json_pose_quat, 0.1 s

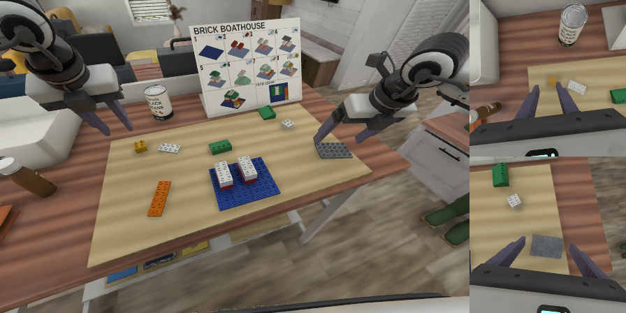R 501 -341 58, 34 -2 -94, -5 -100 0, 116. L 526 270 119, 34 10 -93, 28 -96 0, 44. Base. Camera 148 -6 404, 66 -5 -75, -8 -100 0
{"right": {"position": [0.501, -0.341, 0.058], "rotation": [0.005, 0.985, -0.025, 0.173], "gripper": 0.116}, "left": {"position": [0.526, 0.270, 0.119], "rotation": [0.026, -0.973, -0.140, -0.179], "gripper": 0.044}, "base": [0.000, 0.000, 0.000]}

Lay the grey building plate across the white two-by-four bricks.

{"right": {"position": [0.501, -0.342, 0.058]}, "left": {"position": [0.528, 0.272, 0.119], "rotation": [0.027, -0.973, -0.141, -0.181]}}
